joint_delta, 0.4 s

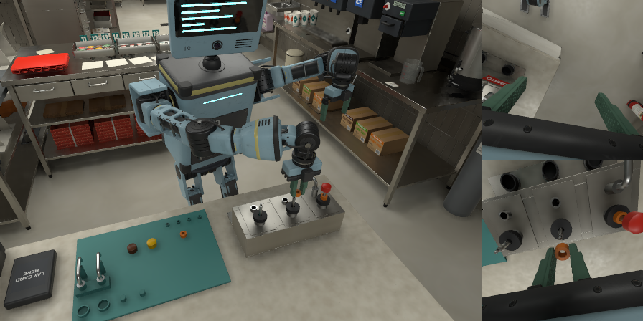R joints 107 -4 -83 47 90 -99 64, 560 19 220, 0 0 -100, 22 98 0, 22. L joints 133 75 -96 117 -71 108 -135, 342 383 297, 0 0 -100, 0 100 0, 110. Torso joints 501. Base. Camera 1089 -547 906, -67 44 -60, 54 84 2

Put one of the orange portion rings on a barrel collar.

R492511499531498505519478 B500500500
